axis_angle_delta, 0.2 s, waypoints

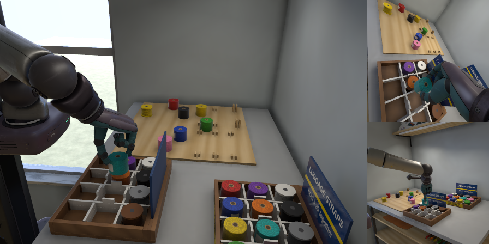R 431 -296 115, 0 0 -100, 76 65 0, 26, tips 15 19 125, 15 75 126, 6 45 65, -10 42 57, -22 42 52. Base. Camera 576 -857 455, 1 91 -41, 100 0 2

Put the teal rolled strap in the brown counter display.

position: -0.9 -3.5 -1.6; rotation: -0.83 0.54 0.11 0.2; gripper: 1.1; thumb: 0.1 0.8 -0.1; index: 0.1 -0.8 -0.1; middle: 0.0 0.0 0.0; ring: 0.0 0.0 0.0; little: 0.0 0.0 0.0
